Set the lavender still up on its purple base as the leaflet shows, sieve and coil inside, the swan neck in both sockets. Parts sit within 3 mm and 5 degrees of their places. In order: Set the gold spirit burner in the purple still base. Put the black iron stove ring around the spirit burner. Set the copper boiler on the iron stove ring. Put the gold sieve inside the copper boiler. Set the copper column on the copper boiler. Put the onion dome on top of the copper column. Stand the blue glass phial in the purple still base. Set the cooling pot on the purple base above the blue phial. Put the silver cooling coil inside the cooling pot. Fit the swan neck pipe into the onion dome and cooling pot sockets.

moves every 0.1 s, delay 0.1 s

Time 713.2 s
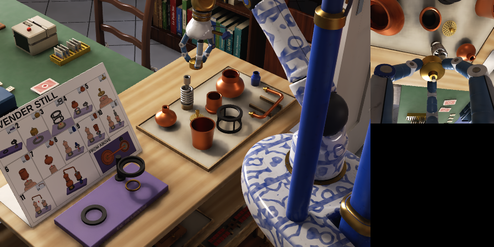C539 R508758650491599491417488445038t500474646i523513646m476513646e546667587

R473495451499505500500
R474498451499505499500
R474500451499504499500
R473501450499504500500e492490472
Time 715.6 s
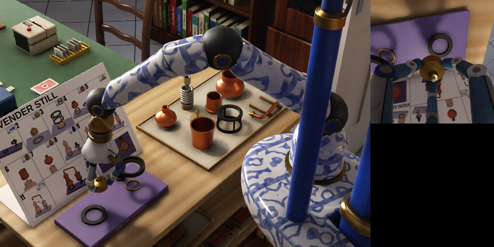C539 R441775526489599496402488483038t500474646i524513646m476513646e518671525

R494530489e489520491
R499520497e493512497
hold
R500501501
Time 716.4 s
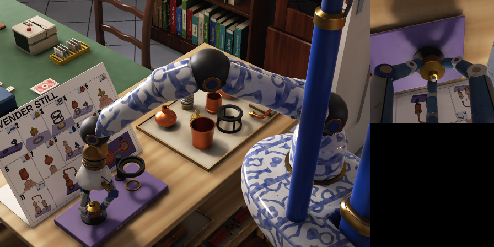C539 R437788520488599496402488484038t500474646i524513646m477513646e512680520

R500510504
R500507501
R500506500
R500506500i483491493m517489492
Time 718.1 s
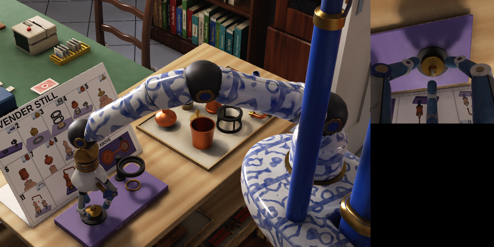C539 R437788521500600500401500484053t500466646i530517646m470517646e509686520

R518459518500504500500t500482500i516510500m484510500
R527465528500506499500t500482500i517510500m484510500
R533474534500507499500t500485500i514508500m487508500e524465509
R536482537500507499500t500490500
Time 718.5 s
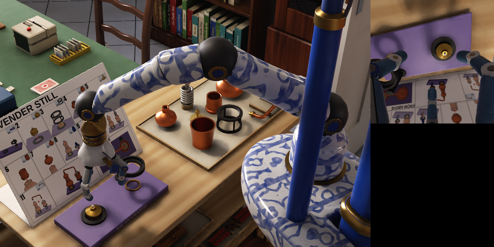C539 R445771529500600500401500490098t500443646i549528647m451528647e517672523

R537488538500508499500
R538492540500508499500m498501500
R539495540501508499500
R539497540501508499500
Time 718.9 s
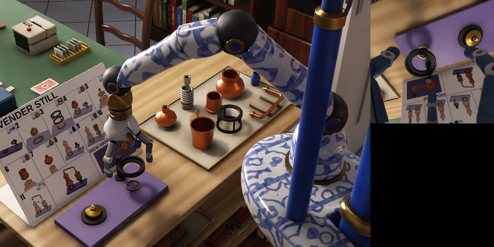C539 R460765545499600499400499501117t500433646i557533647m443533647e528659528

R539499539500508499500
R538501540500508499500
R538502539500508499500e515490512
R538502539500508499500e514492511
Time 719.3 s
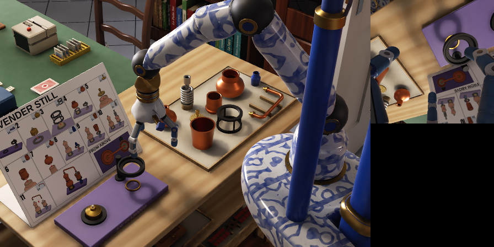C539 R477765562500600500401500513117t500433646i557533647m442533647e536652535

R539502540501509500500
R539502540501509500500
R538503539500508499500
R538503539500508499500
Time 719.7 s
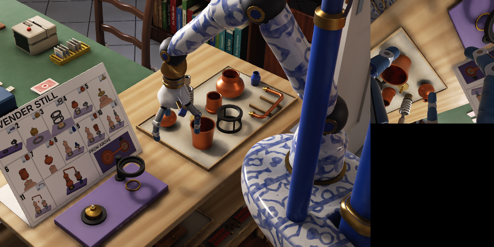C539 R493766578499600500403499525117t500433646i557533647m442533647e542649541

R538504539500508499500
R538505539500508499500
R538507539501508499500
R538508539501508500500e501503518
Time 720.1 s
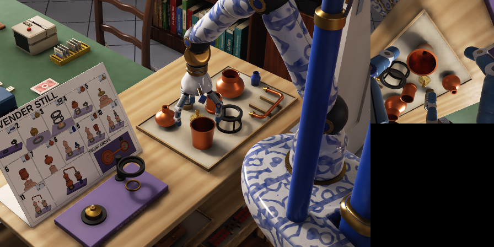C539 R510768595500600499407500536117t500433646i557533647m442533647e546648550

R538510538501508500500
R537512537500507499500
R535517535500507499500
R530521531501507500500
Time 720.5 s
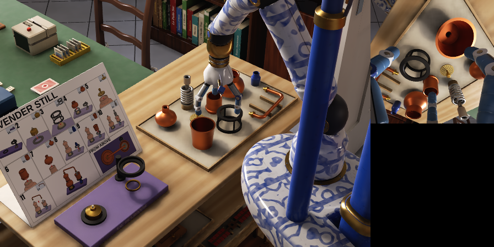C539 R526772611500600499412500547117t500433646i557533647m442533647e546650559

R520523520
R510521510501502500500
R503513503
hold
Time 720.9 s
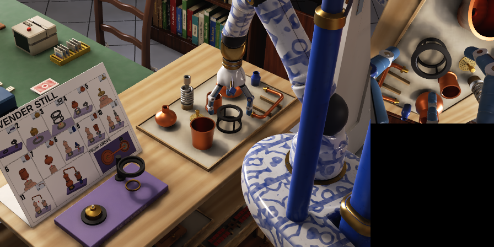C539 R535780620500600499415500552117t500433646i557533647m442533647e545656570

hold
hold
hold
hold
R500505500t500507500i496498500m505497500
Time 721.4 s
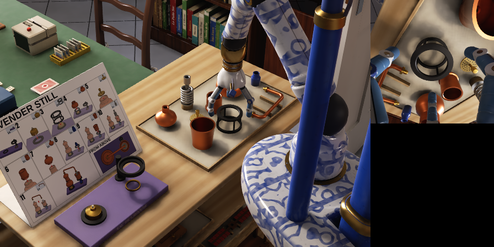C539 R535782621500600500415500553117t500433646i557533647m442533647e545656570

R500511500t500513500i491495500m509495500
R500512500t500512500i490494500m510494500
R500510500i490494500m510494500
R500506500t500504500i490494500m510494500
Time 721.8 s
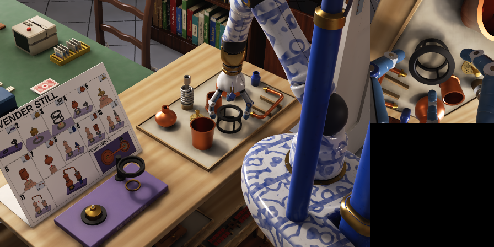C539 R535786621500600500415500553099t500444646i550529647m450529647e544658572

R500503500t500503500i490494500m510494500
Rt500505500i490494500m510494500
Rt500507500i496498500m501500500
Rt500510500i501501500m499501500
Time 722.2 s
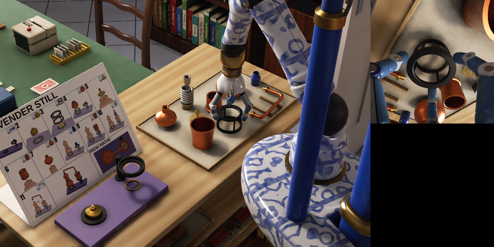C539 R535788621500600500415500553082t500448646i541523647m459524647e543659574

Rt500505500i492496499m508496499
Rt500509499i483490496m518490496
R500498500t500513498i476485493m524486494
R500489500i477487493
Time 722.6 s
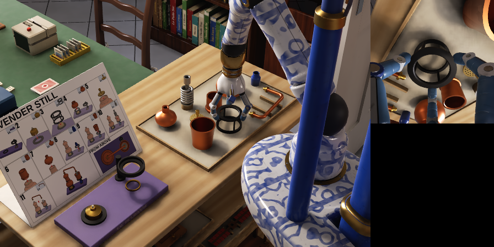C539 R535788621500600500415500553077t500452647i540523647m460523647e543659573

R500477499m522489495
R498463496i477489494
R495453491
R490451483499501500500t500514497e514478464
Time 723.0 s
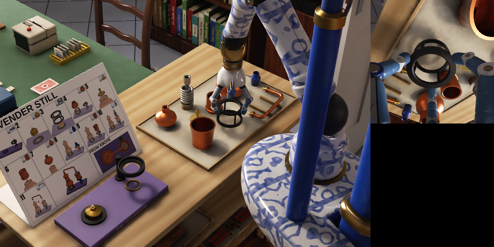C539 R534779620500600500415500553076t500452647i539522646m461522646e546654568

R485455476499502500500e515480464
R479462468500502499500
R476469463500503499500
R473477458499503500500
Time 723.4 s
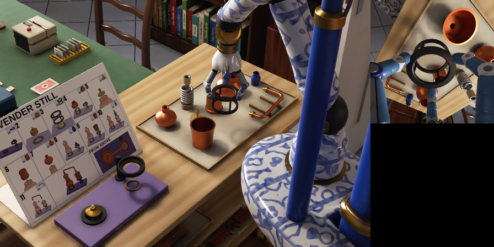C539 R528760610500600500416500555076t500452646i539522646m461522646e554645553

R472484455499503500500
R471490454499503500500t500514498i477490494m522490494
R470494454499503500500
R469497454499503500500
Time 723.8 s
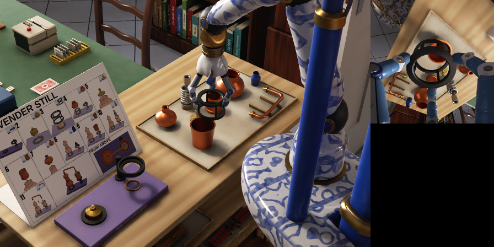C539 R517752592500600500419500559076t500452646i539522646m461522646e560641543

R468498455499503500500
R466499457499502500500
R464499458499502500500m523491495
R462499460500503501500
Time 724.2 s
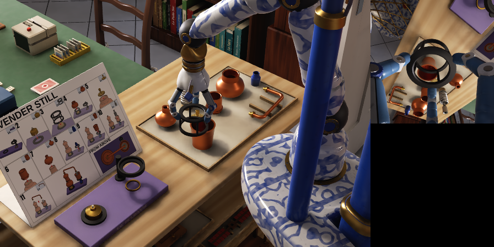C539 R505752575500600500421500562076t500452646i539522646m461522646e559641538

R461498462500503501500e479508484
R459498464499503501500
R457499465499503500500
R456499467
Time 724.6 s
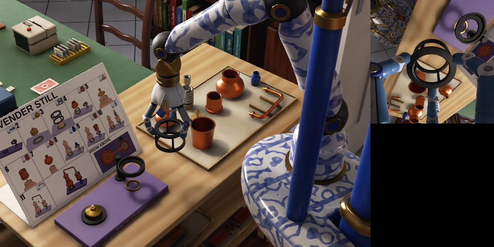C539 R486751556501600500424500566076t500452646i539522646m461523647e550644532

R455500468500502501500
R455501468500503501500
R455503469499503501500
R455506470499502501500
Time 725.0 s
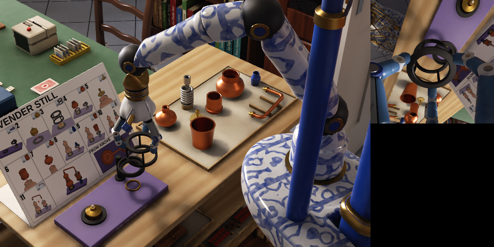C539 R467751542501600500427501569076t500452646i539522646m461523647e537652526

R456509470500502501500
R457515471500502501500i477491495m523491494
R460522473500502502500e469537487
R466531478499502502500
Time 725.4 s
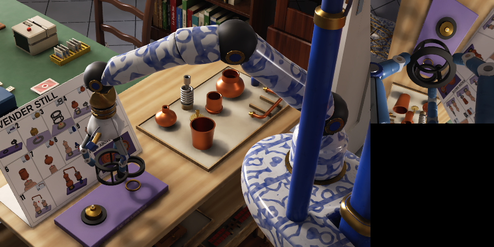C539 R451754530502600500429501571076t500452646i539522646m461523647e524665520

R474538483
R485540492500501501500
R494537499
R499530501
